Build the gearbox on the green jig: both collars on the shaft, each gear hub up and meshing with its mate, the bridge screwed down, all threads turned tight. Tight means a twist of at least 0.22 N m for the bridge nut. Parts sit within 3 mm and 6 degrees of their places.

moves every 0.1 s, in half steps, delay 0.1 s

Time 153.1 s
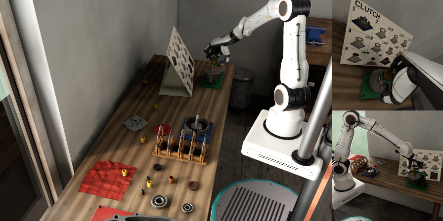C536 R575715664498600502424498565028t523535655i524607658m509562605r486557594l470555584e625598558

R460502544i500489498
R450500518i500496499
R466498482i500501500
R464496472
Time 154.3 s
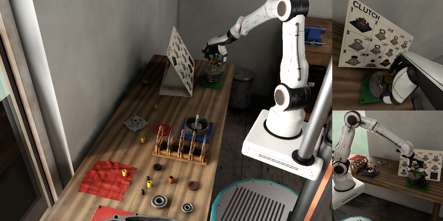C536 R571715664498600501424498565025t524534654i524599656m509562605r486557594l470555584e624598559

hold
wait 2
Rt501507500i501495500
Rt501513500i501489500
Rt500512500i501488501
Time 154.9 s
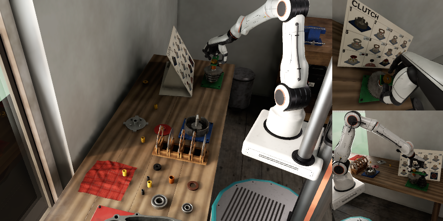C536 R571714665499600501424498565023t524535655i524598656m509562605r486557594l470555584e624599560

Rt500508500i501490501
Rt500498498i501497498r500500499
R502502498t500505495i502491494m500500496r500501496l500501497
Rt501513492i503485490r500500496l501500496
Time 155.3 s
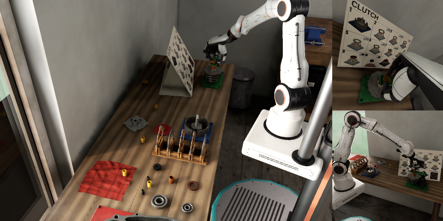C536 R571714665498600501424498565012t524542656i525591658m509561605r486557594l470555584e624598560

Rt502515494i503484492m500500495r500500496l501501496
R503500496500502500500t502518494i503481492m500500495r500500496l501501496
R503500496500508500500r500500496
R503500496500516500500t502518493m500500496r500501496l500501497
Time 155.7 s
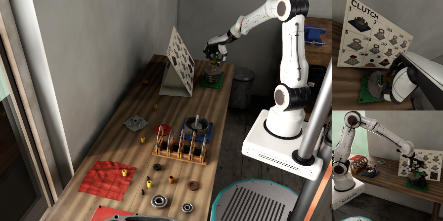C536 R571714665499600501425498566012t524542654i525590656m509562599r486557588l470557579e624598560

R502500498500522500500m500500496r500501496l500501497
R504500499500524500500
R505502497500526500500m500500496r499501496l500501497
R505502497502526500500
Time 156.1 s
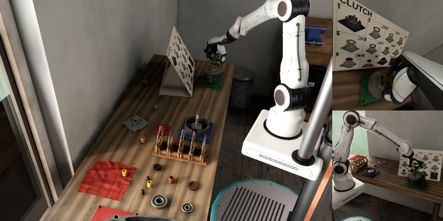C536 R571714665499600501435498576012t522542655i525590657m509562594r486558583l470558575e623598557

R505502497502526500500m500501497r500501497l500501498
R505502497500522500500m500502498r500502498
R507502497500516500500
R507500497500512498500
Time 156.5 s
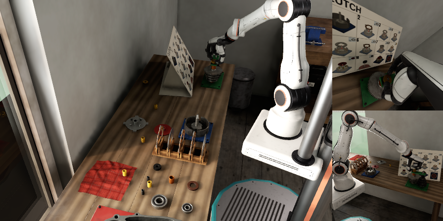C536 R571714665499600502449498586012t521542654i525590657m509563590r486559580l469559573e623597554

R507500497500510498500
R507502497500510500500
R507502497500512500500t507517493r499501499
R507500497500512500500
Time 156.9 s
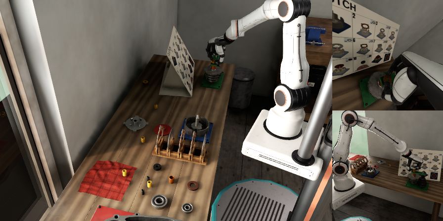C536 R571714665499600502455498589013t521542654i525590657m509564590r486560580l469559573e622596553

R507502497498510500500
R507502497498510500500
R502498498502498500500
hold
